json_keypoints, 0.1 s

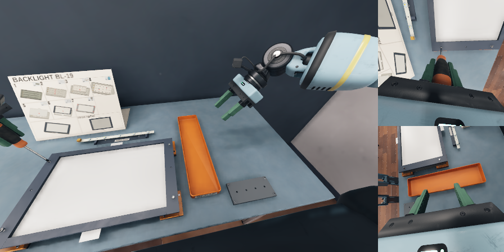R 516 -195 217, 1 64 -76, 100 0 1, 62. L 525 483 196, 1 -1 -100, -96 26 -1, 29. Base. Head -10 45. Camera 180 -15 496, 70 -13 -70, -18 -98 0
{"right": {"points": [515.1, -272.5, 308.5, 474.9, -195.2, 216.2, 557.4, -195.1, 217.3]}, "left": {"points": [523.7, 484.7, 315.7, 501.1, 489.7, 195.5, 548.4, 476.8, 196.0]}, "base": [0.0, 0.0, 0.000], "head": [-0.178, 0.780]}

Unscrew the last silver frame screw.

{"right": {"points": [515.2, -272.6, 306.5, 474.8, -195.4, 214.3, 557.3, -195.2, 215.1]}, "left": {"points": [522.2, 484.4, 313.7, 513.1, 481.2, 193.7, 532.5, 485.9, 193.8]}, "base": [0.1, 0.2, 0.000]}
